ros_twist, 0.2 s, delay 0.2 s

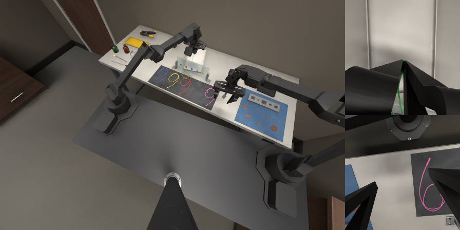R 286 -101 123, -5 -1 -100, -2 100 -1, 66. L 631 169 102, 30 -7 -95, -13 -99 3, 3. Camera -151 23 682, 39 16 -91, 38 -92 0

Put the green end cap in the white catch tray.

right_twist: {linear: {x: 0.000, y: 0.000, z: 0.000}, angular: {x: 0.00, y: 0.00, z: 0.00}}
right_gripper: {position: 0.066}
left_twist: {linear: {x: 0.158, y: 0.017, z: -0.058}, angular: {x: -0.17, y: -0.60, z: 0.03}}
left_gripper: {position: 0.000}
